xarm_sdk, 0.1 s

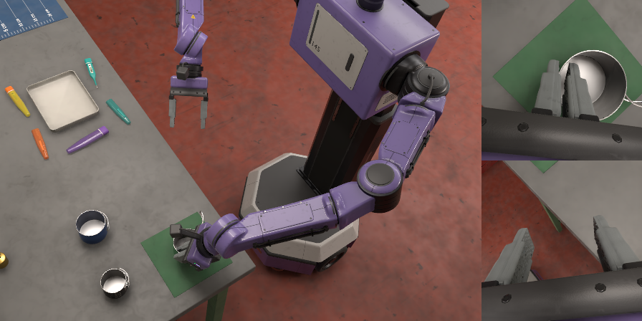R 517 -91 131, 40 60 -69, 83 -56 0, 70. L 703 193 55, 30 -40 -87, -79 -61 0, 10. Camera 959 623 1214, -38 -41 -83, -82 56 9
right.set_servo_cartesian([516.7, -90.9, 131.3, 179.8, -46.4, 56.3])
right.set_gripper_position(633)
left.set_servo_cartesian([703.4, 193.5, 54.7, 179.7, -30.1, -52.0])
left.set_gripper_position(86)

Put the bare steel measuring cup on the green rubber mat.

right.set_servo_cartesian([516.7, -91.2, 131.3, 179.8, -46.4, 56.2])
left.set_servo_cartesian([705.6, 199.3, 40.7, 179.8, -30.1, -51.7])
left.set_gripper_position(0)
